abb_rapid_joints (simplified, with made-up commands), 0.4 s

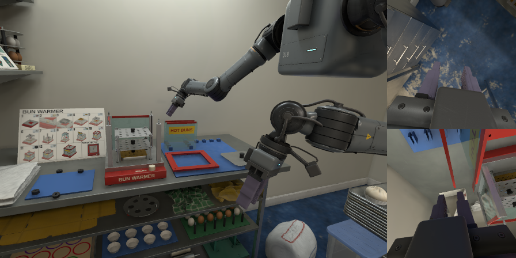R joints 41 17 72 65 17 -90 81, 480 -691 241, 55 12 -83, -21 98 0, 22. L joints -33 4 3 137 -37 -82 -9, 296 223 208, 34 0 -94, -68 -70 -25, 42. Torso joints 664. Base. Camera 485 642 482, -12 -96 -25, -99 11 5
T_ROB_R: MoveAbsJ [41.0,16.9,71.7,65.2,16.6,-90.0,81.1], v10, fine, tool0;
T_ROB_R: g_MoveTo 21.9;
T_ROB_L: MoveAbsJ [-33.2,3.6,3.4,136.7,-36.6,-82.1,-8.7], v10, fine, tool0;
T_ROB_L: g_MoveTo 41.8;
Set_torso [664.3];
Set_base [0.0,0.0,0.0];

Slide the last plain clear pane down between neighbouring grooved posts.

T_ROB_R: MoveAbsJ [41.2,16.8,71.7,65.1,16.6,-89.9,81.1], v150, fine, tool0;
T_ROB_L: MoveAbsJ [-32.9,3.4,3.5,136.6,-36.6,-82.1,-9.0], v100, fine, tool0;
Set_base [-37.9,-10.1,0.0];
